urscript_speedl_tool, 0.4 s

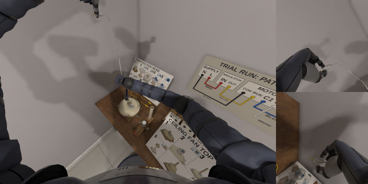R -124 525 550, 14 65 75, -98 -2 20, 14, tips 15 26 124, 15 67 125, 6 44 74, -10 40 66, -22 39 59. L -184 84 529, -17 92 36, 33 40 -86, 0, tips 16 -37 124, 16 -58 127, 7 -45 63, -10 -43 55, -22 -42 51. Base. Head 0 50. Camera 735, 0 77 64, 100 0 0

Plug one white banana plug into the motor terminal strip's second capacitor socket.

speedl(in_tool([0.000, 0.000, 0.000, 0.00, 0.00, 0.00]), a=5) # right
rq_move(234) # right
set_thumb([0.000, 0.010, 0.000]) # right
set_index([0.002, -0.012, 0.001]) # right
set_middle([0.000, 0.000, 0.000]) # right
set_ring([0.000, 0.000, 0.000]) # right
set_little([0.000, 0.000, 0.000]) # right
speedl(in_tool([0.000, 0.000, 0.000, 0.00, 0.00, 0.00]), a=5) # left
rq_move(255) # left
set_thumb([0.000, 0.000, 0.000]) # left
set_index([0.000, 0.000, 0.000]) # left
set_middle([0.000, 0.000, 0.000]) # left
set_ring([0.000, 0.000, 0.000]) # left
set_little([0.000, 0.000, 0.000]) # left
set_base([0.000, 0.000, 0.000])
set_head([0.00, 0.00])
